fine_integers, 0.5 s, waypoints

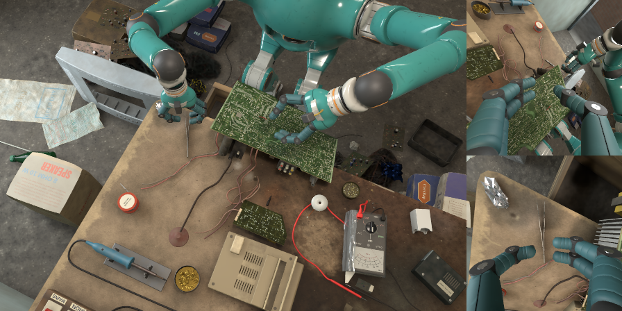R 615 -154 764, 5 8 -100, -46 88 5, 23, tips 0 -21 129, 12 20 130, -12 20 130. L 604 108 926, 28 -67 -69, -58 -69 43, 28, tips 0 23 146, 12 -22 147, -12 -22 147. Camera 1040 192 1766, -35 -16 -92, -41 91 -1
61506,-15368,76370,-7319,29791,988,2339,0,-2076,12911,1151,1972,13033,-1152,1973,13033,60398,10846,92576,23383,-6452,6393,2814,0,2333,14554,1151,-2191,14657,-1152,-2191,14657

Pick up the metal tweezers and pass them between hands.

61317,-15196,69513,-7490,30463,94,2337,0,-2170,13007,1151,1994,13038,-1152,1994,13038,60453,10849,92416,23387,-6447,6372,2846,0,2360,14599,1151,-2201,14603,-1152,-2201,14603
